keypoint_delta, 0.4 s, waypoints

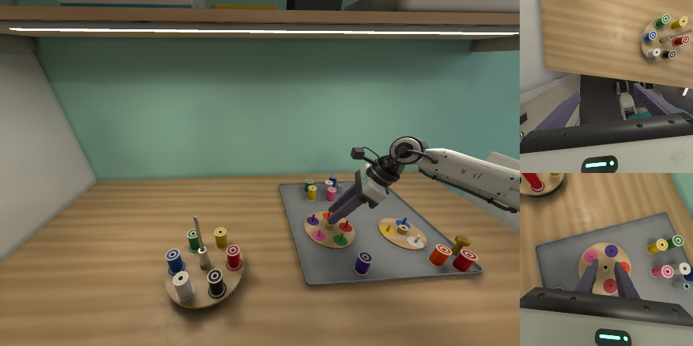R 223 405 452, -44 88 17, 36 0 93, 39. L -355 177 100, 0 100 0, 94 0 34, 128. Base. Head -20 30. Camera 474, 0 50 87, 100 0 0

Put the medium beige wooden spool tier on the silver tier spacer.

R500538500500500502500500501 L500500500 B500500500 E501500
